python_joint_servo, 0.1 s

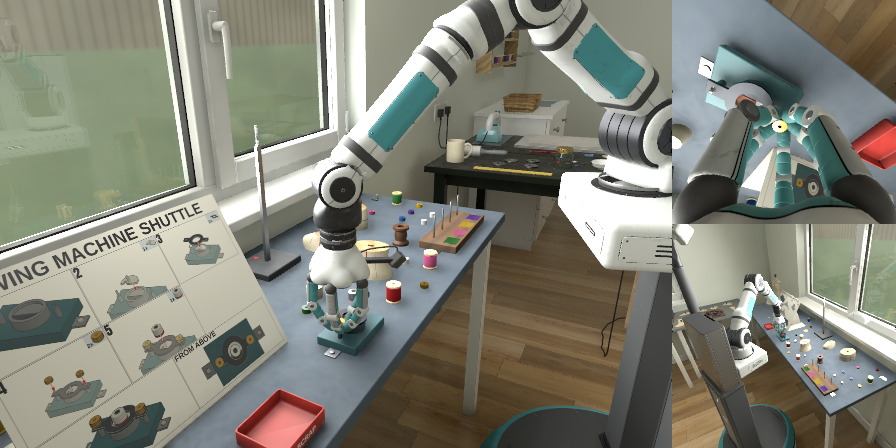R joints -26 44 93 1 43 -22, 582 260 52, 0 1 -100, 67 74 1, 11, tips 0 -16 146, 10 -5 146, 7 7 147, -9 12 146, -18 -4 146. Torso joints 637. Base. Camera 433 964 506, 20 -92 -35, -98 -20 -3
arm.servo_j([-0.455, 0.766, 1.616, 0.014, 0.753, -0.387])
arm.gripper.move(0.011)
arm.move_thumb(0.000, -0.016, 0.146)
arm.move_index(0.010, -0.005, 0.146)
arm.move_middle(0.007, 0.007, 0.147)
arm.move_ring(-0.009, 0.012, 0.146)
arm.move_little(-0.018, -0.004, 0.146)
torso.move(0.637)
base.move(0.000, 0.000, 0.000)

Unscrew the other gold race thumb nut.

arm.servo_j([-0.448, 0.768, 1.613, 0.008, 0.755, -0.861])
arm.gripper.move(0.000)
arm.move_thumb(0.000, -0.008, 0.142)
arm.move_index(-0.002, 0.000, 0.139)
arm.move_middle(0.000, -0.005, 0.139)
arm.move_ring(-0.003, 0.002, 0.140)
arm.move_little(-0.006, -0.003, 0.141)
